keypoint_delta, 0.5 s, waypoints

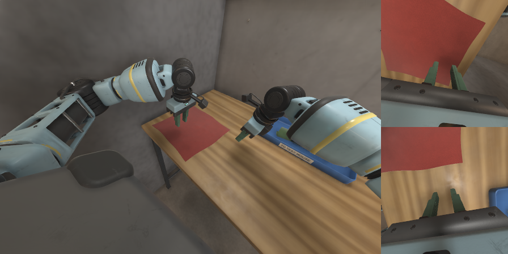R 205 378 350, -21 95 23, 70 -2 72, 30. L -40 356 413, -8 99 9, -69 1 -72, 31. Base. Camera 451, 0 69 73, 100 0 0

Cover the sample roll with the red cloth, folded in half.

R382513512473480541480482533 L478528625466490541473491533
